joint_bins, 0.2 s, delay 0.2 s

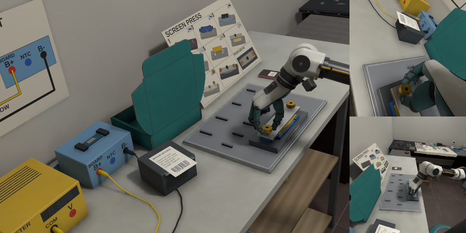R joints 8 32 97 49 -71 -28, 469 -347 74, -1 0 -100, 86 52 0, 20, tips 15 29 124, 24 64 126, 7 64 126, -10 43 56, -22 42 51. Torso joints 444. Base. Camera 167 634 771, 45 -72 -53, -88 -46 -12

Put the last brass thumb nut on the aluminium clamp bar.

132 99 126 55 115 200 14 128 128 128 128 128 128 128 128 128 128 128 128 128 128 128 128 128 128 128
